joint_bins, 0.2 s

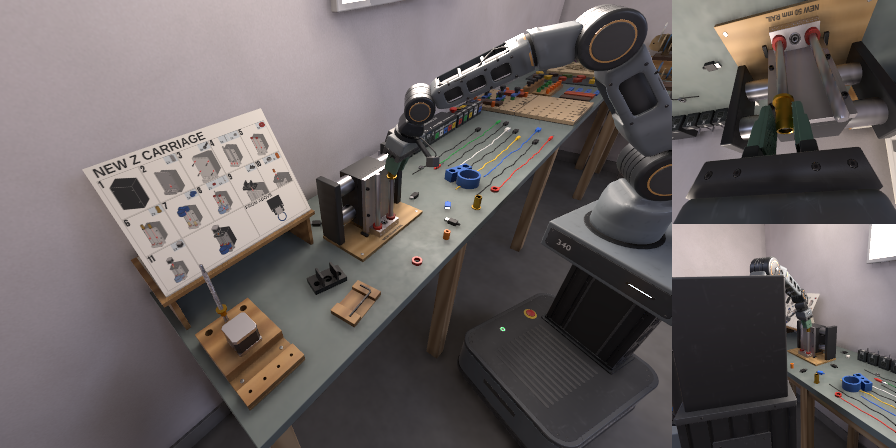R joints 41 31 86 -13 47 37, 464 -391 216, 11 -31 -94, 94 34 0, 22. Torso joints 480. Base. Camera 921 276 637, -29 -74 -61, -90 42 -8

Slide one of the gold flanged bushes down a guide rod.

123 121 153 84 91 170 53 128 128 128 128
